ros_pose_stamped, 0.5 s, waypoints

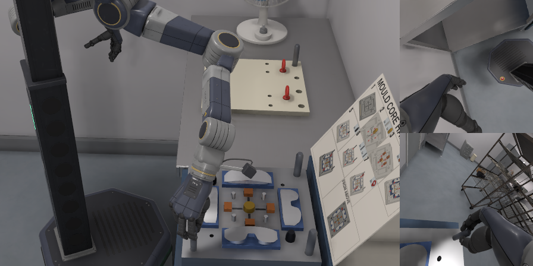R 90 -719 111, -1 1 -100, -81 -58 0, 8, tips 15 35 124, 24 58 125, 6 57 125, -10 43 56, -22 42 51. L 116 257 63, -67 14 -73, -75 -9 66, 96, tips 15 12 123, 21 -106 124, 4 -106 125, -13 -107 122, -28 -104 102. Base. Camera -243 -1524 1087, 31 72 -62, 92 -39 1
right_pose: {position: {x: 0.0900, y: -0.7194, z: 0.1115}, orientation: {x: -0.889, y: 0.458, z: 0.006, w: 0.004}}
right_gripper: {position: 0.0075}
right_thumb: {thumb_x: 0.0154, thumb_y: 0.0350, thumb_z: 0.1243}
right_index: {index_x: 0.0238, index_y: 0.0576, index_z: 0.1250}
right_middle: {middle_x: 0.0063, middle_y: 0.0574, middle_z: 0.1251}
right_ring: {ring_x: -0.0100, ring_y: 0.0427, ring_z: 0.0560}
right_little: {little_x: -0.0219, little_y: 0.0419, little_z: 0.0509}
left_pose: {position: {x: 0.1163, y: 0.2565, z: 0.0633}, orientation: {x: 0.671, y: -0.645, z: -0.309, w: 0.195}}
left_gripper: {position: 0.0960}
left_thumb: {thumb_x: 0.0151, thumb_y: 0.0120, thumb_z: 0.1231}
left_index: {index_x: 0.0211, index_y: -0.1057, index_z: 0.1242}
left_middle: {middle_x: 0.0040, middle_y: -0.1062, middle_z: 0.1253}
left_ring: {ring_x: -0.0125, ring_y: -0.1069, ring_z: 0.1215}
left_little: {little_x: -0.0281, little_y: -0.1044, little_z: 0.1022}
base: {forward: 0.0000, left: 0.0000, turn_left: 0.000}

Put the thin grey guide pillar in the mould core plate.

right_pose: {position: {x: 0.0908, y: -0.7192, z: 0.1237}, orientation: {x: -0.889, y: 0.458, z: 0.006, w: 0.004}}
right_gripper: {position: 0.0154}
right_thumb: {thumb_x: 0.0154, thumb_y: 0.0301, thumb_z: 0.1245}
right_index: {index_x: 0.0243, index_y: 0.0624, index_z: 0.1252}
right_middle: {middle_x: 0.0063, middle_y: 0.0620, middle_z: 0.1254}
right_ring: {ring_x: -0.0102, ring_y: 0.0430, ring_z: 0.0559}
right_little: {little_x: -0.0216, little_y: 0.0419, little_z: 0.0508}
base: {forward: 0.0001, left: 0.0000, turn_left: 0.000}
